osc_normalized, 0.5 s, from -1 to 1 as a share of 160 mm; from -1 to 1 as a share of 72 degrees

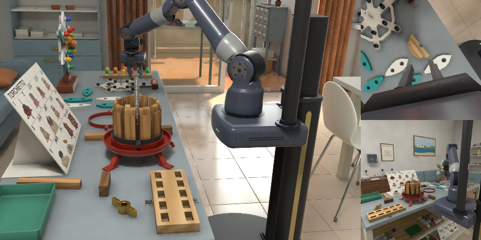R 461 -441 137, -10 -28 -95, -94 33 0, 41. Base. Camera 493 1378 587, -13 -93 -35, -99 13 2

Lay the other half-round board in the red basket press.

[-0.039, -0.245, -0.293, 0.002, 0.002, 0.301, 0.25, 0.000, 0.000, 0.000]
